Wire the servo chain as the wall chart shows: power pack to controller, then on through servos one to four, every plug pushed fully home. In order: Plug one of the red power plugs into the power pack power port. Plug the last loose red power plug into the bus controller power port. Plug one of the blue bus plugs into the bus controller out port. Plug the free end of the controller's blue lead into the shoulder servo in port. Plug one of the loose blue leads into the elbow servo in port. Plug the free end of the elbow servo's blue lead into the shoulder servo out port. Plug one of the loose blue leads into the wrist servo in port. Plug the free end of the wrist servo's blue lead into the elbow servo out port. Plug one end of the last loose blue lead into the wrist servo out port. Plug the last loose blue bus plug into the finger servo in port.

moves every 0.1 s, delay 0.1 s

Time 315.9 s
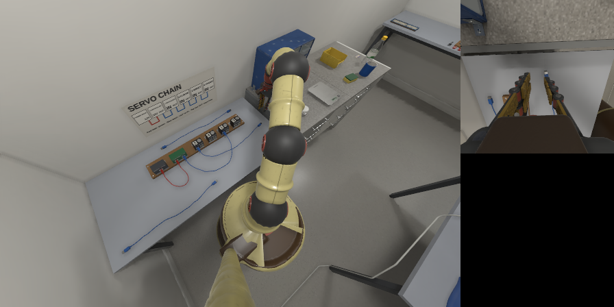C562 R557696447499600500561501420032e546572357

hold
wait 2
R499498498
R498498497
hold
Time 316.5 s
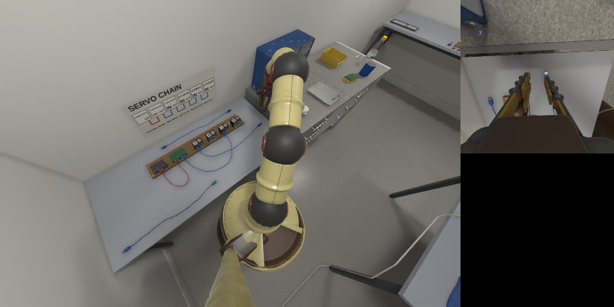C562 R557696447499600501560501420032e546572357

hold
hold
R498508492500498500500
R496520484500496500500
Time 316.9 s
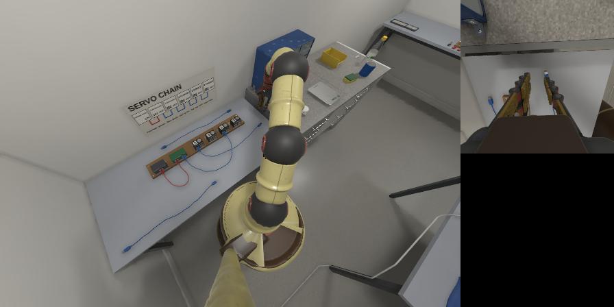C562 R557697447499600501561501421032e546572357

R494534475500493500500
R493542471501491500500
R493545472500492500500
R495541479500494500500
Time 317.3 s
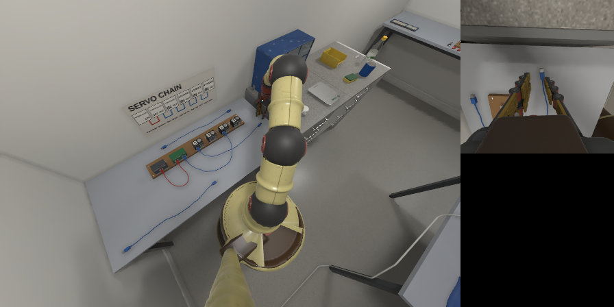C562 R555710438499600501568501426032e546574357

R497531488
R499519495
R500507498
hold
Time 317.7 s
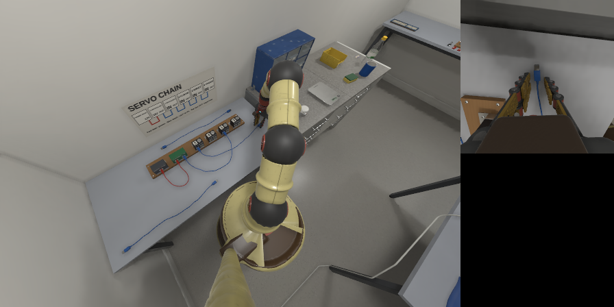C562 R554725433499600500572501430032e546579359

hold
hold
R500498499500499500468
hold
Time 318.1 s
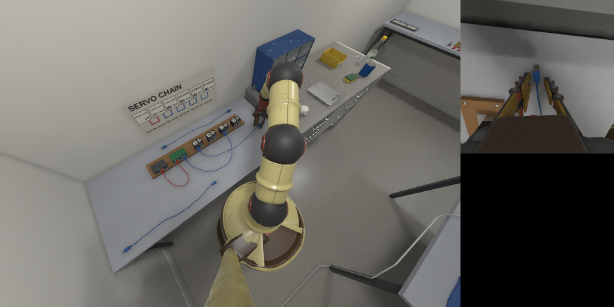C562 R554726433499600501572501430032e546580360

hold
hold
hold
hold
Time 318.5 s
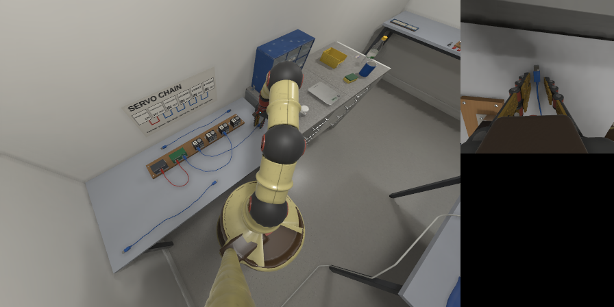C562 R554726433499600500572501431030e546580359

hold
hold
hold
hold
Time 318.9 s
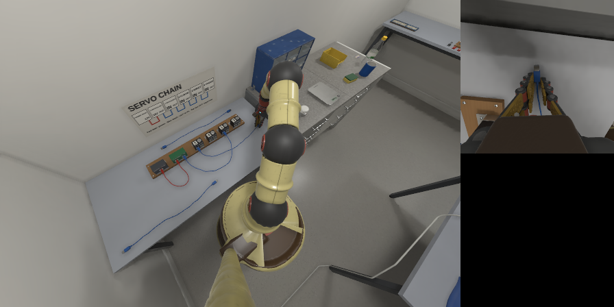C562 R554726433499600500572501431014e546580359

R500497499
R500488499500497500500
R499476499500493500500
R497463496501488500500
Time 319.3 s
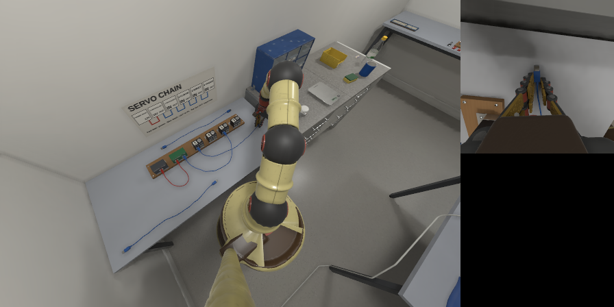C562 R554724432499600500573501432014e546579359

R492457492500482500500
R481462483500476500500
R470475474499472500500
R461488466499470499500
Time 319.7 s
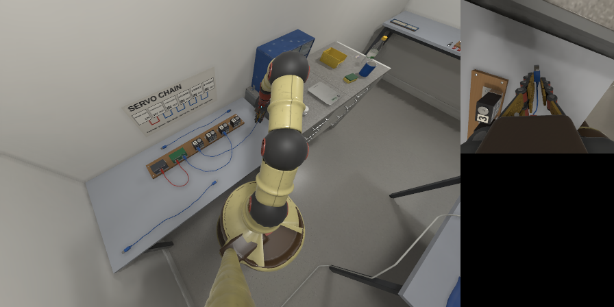C562 R550708430499600502588502453014e543567351

R456495462500469499500
R454498460500469500500
R455498460499469501500
R455499461499469501500
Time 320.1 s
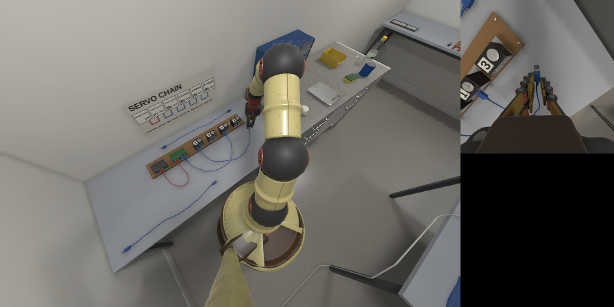C562 R530705412500600502600500503014e531557340

R456501463499469500500
R461506471499471500500
R467511483499473501500
R475517500500479501500
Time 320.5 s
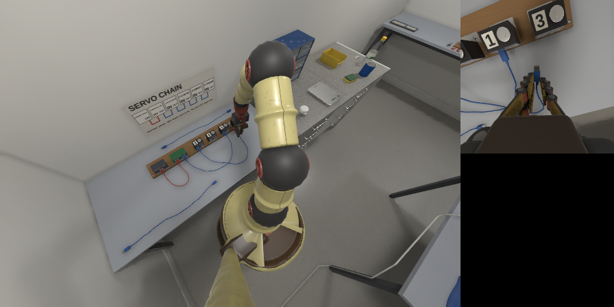C562 R513707399500600501589499546014e523555336

R482519512500485501500
R488512515500492501500
R492503511
R496498504501499500500
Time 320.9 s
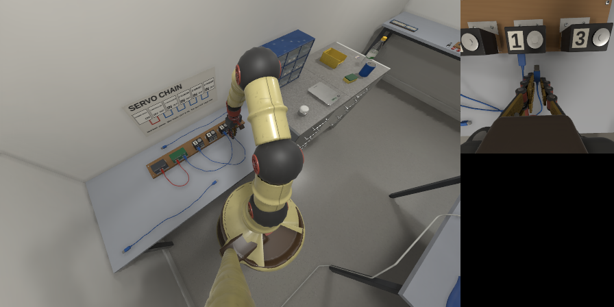C562 R506714402500600500579500562014e520560340

hold
R500498499
hold
hold
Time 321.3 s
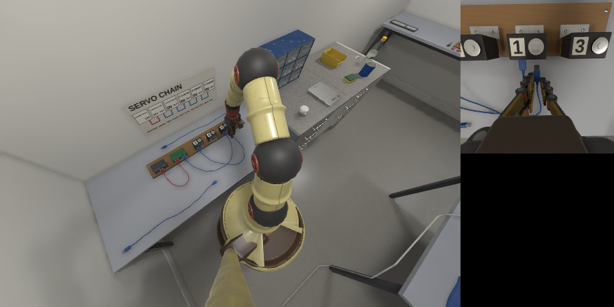C562 R505714404500600501578500563014e519561341

hold
hold
R501498499
hold
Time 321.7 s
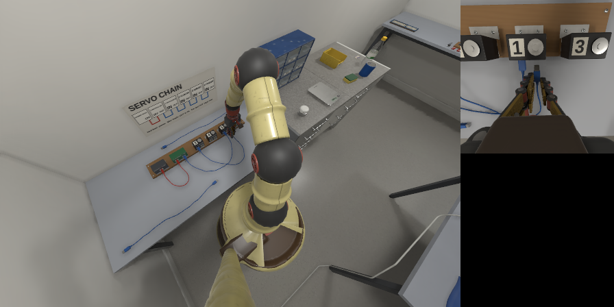C562 R505714404500600501578500563014e519561341

hold
hold
R497498502500501500500
R494498505499501500500
R494499506
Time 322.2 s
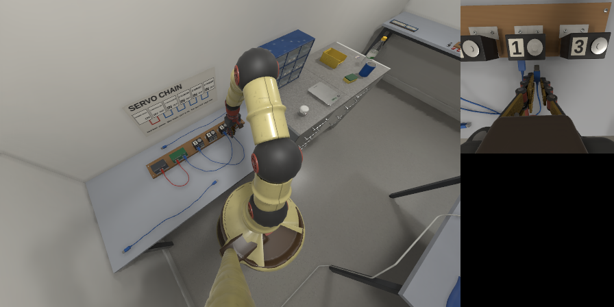C562 R504714405499600501578500562014e519561341

R495499505
R496498505
R496497505
R495498505
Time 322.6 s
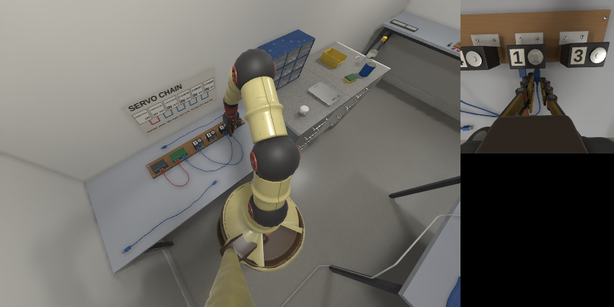C562 R502714407500600500579500562014e518562343

R494497507
R493496508
R492495510
R493495509
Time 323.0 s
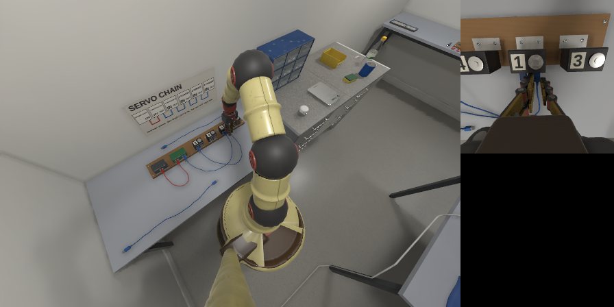C562 R500714410500600498579501562014e516564346

hold
R498497503
R500498500
R501498499
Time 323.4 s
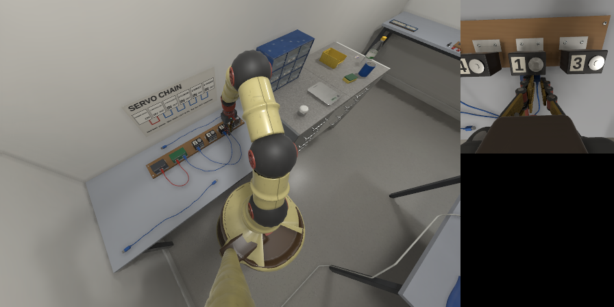C562 R500714410500600499579501562014e516564345

R500498499
hold
hold
R500498500501500500514
R500498500501500500507
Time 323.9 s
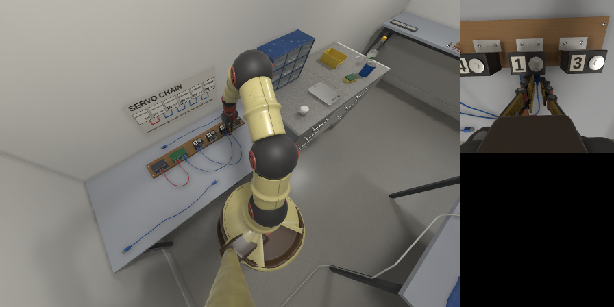C562 R500714410500600500579500562014e517564344

hold
hold
hold
hold
hold
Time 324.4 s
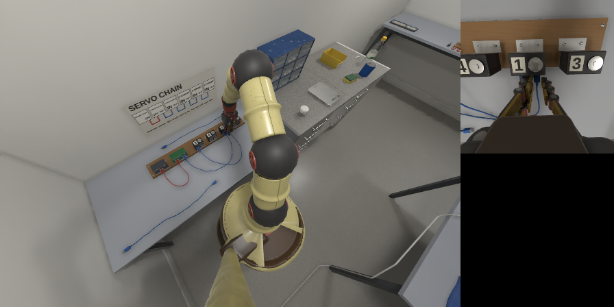C562 R500714410500600500579500562021e517563344

hold
R500493497
R501483496
R503472500500504500500
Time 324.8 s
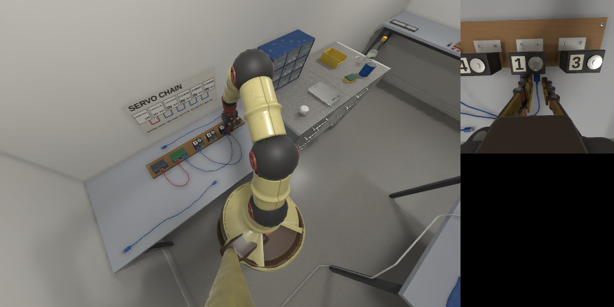C562 R500712409500600500579500562021e517563343

R506464506500510500500
R508469516500519500500
R509483528500529500500
R510496535500535500500
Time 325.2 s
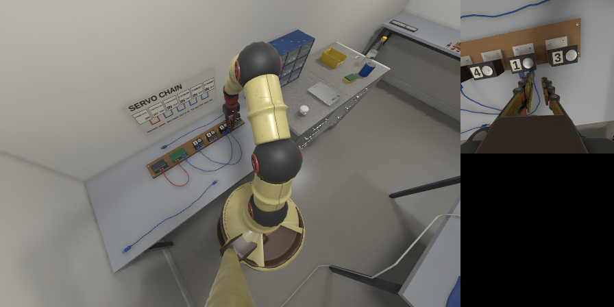C562 R503700415500600501590500544021e520557340

R510501538500537500500
R510501537500537501500
R510499536501537501500
R509499536501537500500
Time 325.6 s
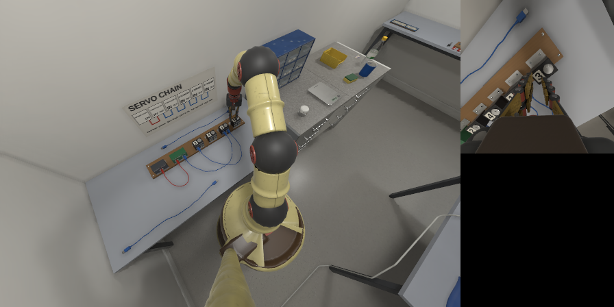C562 R507701430499600500600501491021e522564348

R509499536501536500500
R509500535501535500500
R508500533501533500500
R507500526501527500500
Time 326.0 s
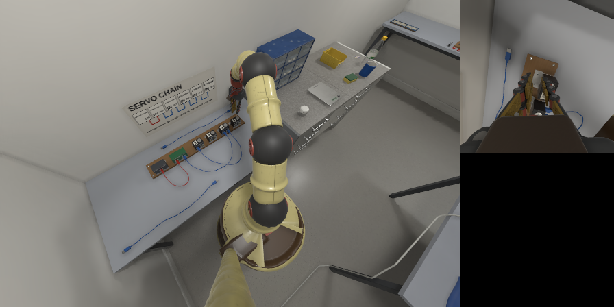C562 R511701446499600500581501441021e523572357

R505499517501518500500
R502498507501510500500
R500497502
hold
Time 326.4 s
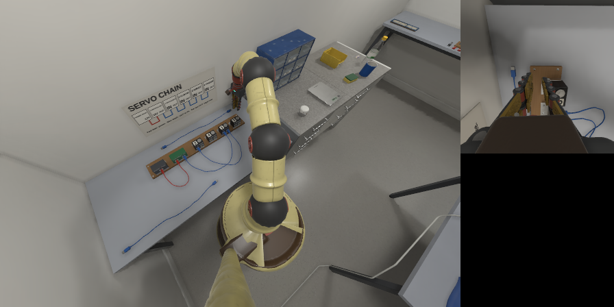C562 R512702453499600500564501423021e524578362

hold
hold
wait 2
R499498498
hold
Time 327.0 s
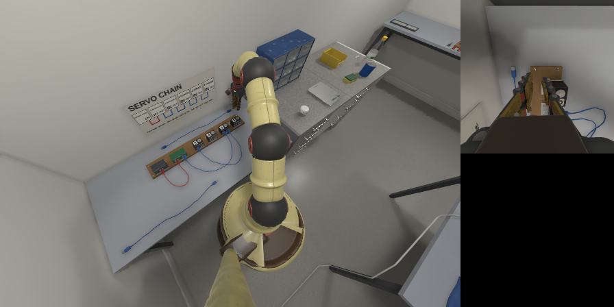C562 R513702453499600501564501424021e524578362

hold
R500498498
hold
R496502502500500500511
R488509508500501500500
R478519516
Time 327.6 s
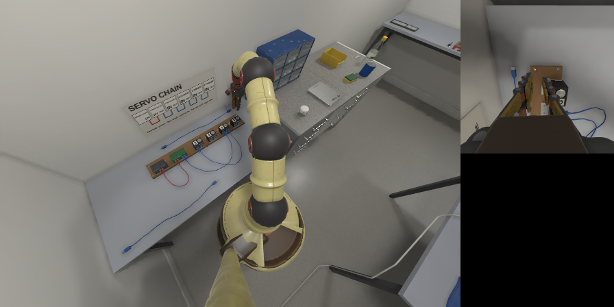C562 R512702454499600501564502424021e524579362

R469529523500502499500
R466535524
R471537521501502500500
R481531514
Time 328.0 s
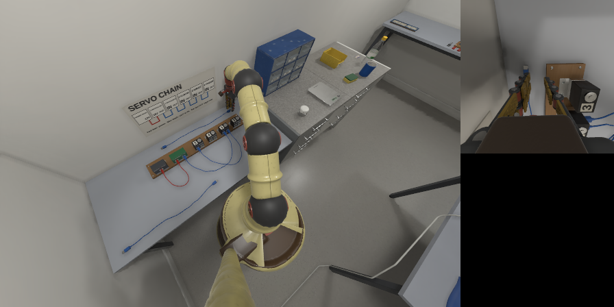C562 R499716464500600500563500422032e516600372

R492521504
R499510500
R500503498
hold
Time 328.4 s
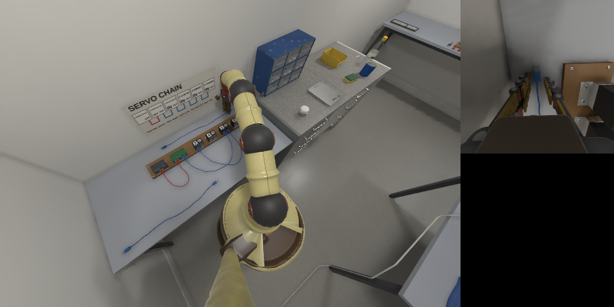C562 R495725466500600500562500421032e515606373

hold
hold
R500498498500500500468
hold
hold
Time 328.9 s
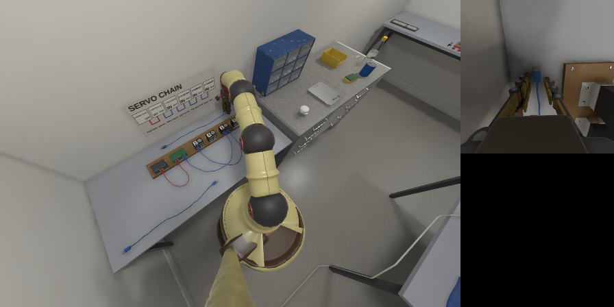C562 R495726466499600501562501421032e515606374

hold
hold
hold
hold
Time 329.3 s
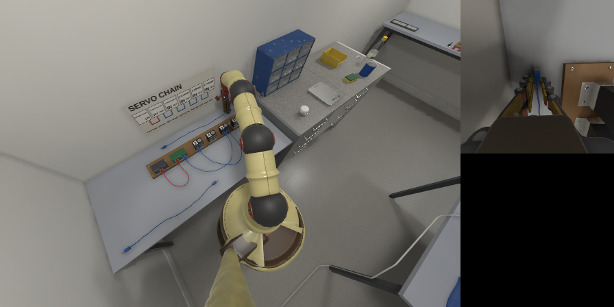C562 R495726466499600501562501421015e515606374

hold
hold
hold
R500491499
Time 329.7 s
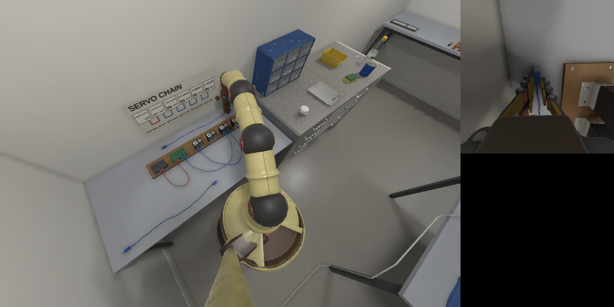C562 R495726466499600501562501421014e515606374

R500479499
R497463496
R491449490
R480442483
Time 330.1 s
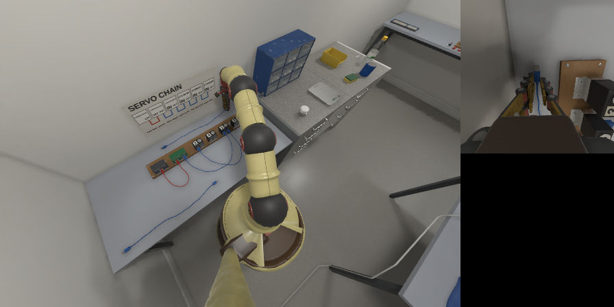C562 R494715465499600501562501421014e515601372

R467444474
R457449467
R453452464
R453453463
